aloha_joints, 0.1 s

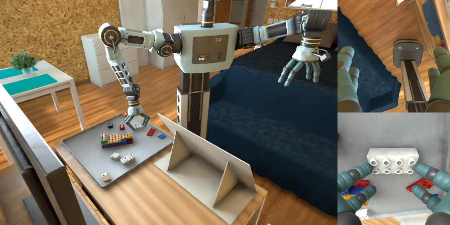R joints -21 113 -70 131 -46 -26 41, 149 -419 26, 27 4 -96, -17 99 0, 54, tips 19 -35 118, 19 35 118, -19 35 118, -19 -35 118. L joints 118 42 -103 85 -70 98 -47, 508 215 393, 0 0 -100, 0 -100 0, 112, tips 19 66 131, 19 -66 131, -19 -66 131, -19 66 131. Torso joints 772. Base. Camera 1164 -471 733, -83 19 -52, 23 97 -2
[2.065, 0.732, -1.791, 1.491, -1.217, 1.717, -0.826, 1.00, 0.019, 0.066, 0.131, 0.019, -0.066, 0.131, -0.019, -0.066, 0.131, -0.019, 0.066, 0.131, -0.367, 1.977, -1.218, 2.282, -0.800, -0.453, 0.712, 0.49, 0.019, -0.035, 0.118, 0.019, 0.035, 0.118, -0.019, 0.035, 0.118, -0.019, -0.035, 0.118, 0.772, 0.000, 0.000, 0.000]

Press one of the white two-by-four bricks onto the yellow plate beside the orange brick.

[2.065, 0.731, -1.791, 1.490, -1.217, 1.717, -0.826, 1.00, 0.019, 0.066, 0.131, 0.019, -0.066, 0.131, -0.019, -0.066, 0.131, -0.019, 0.066, 0.131, -0.366, 1.973, -1.219, 2.278, -0.804, -0.452, 0.714, 0.43, 0.019, -0.029, 0.113, 0.019, 0.036, 0.118, -0.019, 0.026, 0.110, -0.019, -0.026, 0.110, 0.772, 0.000, 0.000, 0.000]
